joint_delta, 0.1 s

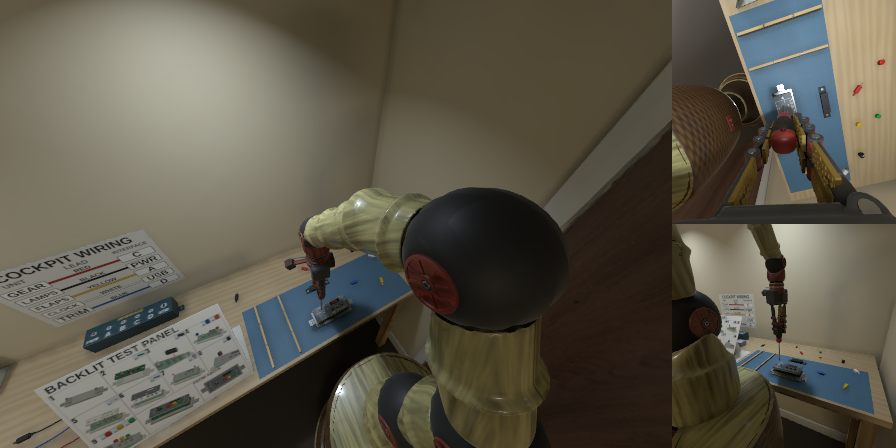R joints -5 -11 30 117 0 44 105, 418 39 1089, 0 0 -100, 99 -17 0, 31. Torso joints 285. Base. Camera 49 157 1779, 64 -30 -71, -43 -90 0

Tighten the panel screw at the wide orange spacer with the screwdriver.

R515500500500499502200491 B500500500
